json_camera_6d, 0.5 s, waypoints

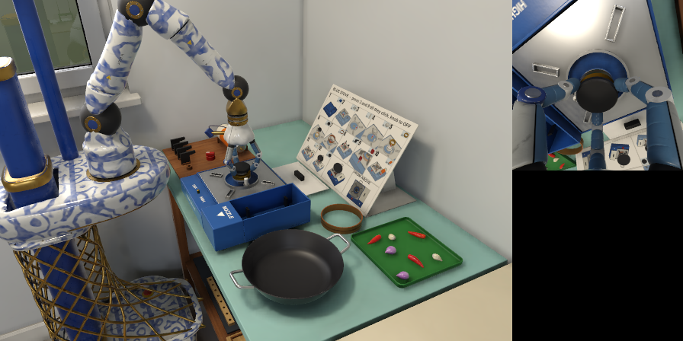R -47 -12 1286, 4 87 50, 59 -42 68, 53, tips 0 -35 146, 29 16 146, -30 17 146. Base. Camera 738, -5 -87 -50
{"arm": {"position": [-0.047, -0.012, 1.286], "rotation": [-0.804, -0.266, 0.531, 0.593, -0.425, 0.685], "gripper": 0.053, "thumb": [0.000, -0.035, 0.146], "index": [0.029, 0.016, 0.146], "middle": [-0.030, 0.017, 0.146]}, "base": [0.000, 0.000, 0.000]}

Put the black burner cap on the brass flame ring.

{"arm": {"position": [-0.047, -0.003, 1.291], "rotation": [-0.804, -0.262, 0.533, 0.592, -0.431, 0.681], "gripper": 0.038, "thumb": [0.000, -0.026, 0.143], "index": [0.016, 0.009, 0.141], "middle": [-0.016, 0.010, 0.141]}, "base": [0.000, 0.000, 0.000]}
